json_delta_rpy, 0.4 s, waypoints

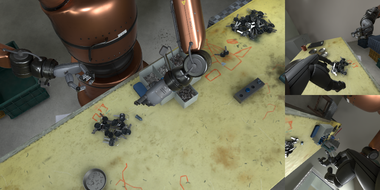R 443 -164 186, 93 27 -25, -28 96 1, 5, tips 14 27 90, 15 52 91, 5 37 62, -9 34 56. L 531 -20 146, -52 -27 -81, -46 89 -1, 38, tips 13 -5 105, 12 -74 105, 5 -36 63, -8 -34 55. Camera 918 -171 913, -44 17 -88, 46 89 -6

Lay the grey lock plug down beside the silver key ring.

{"done": true}
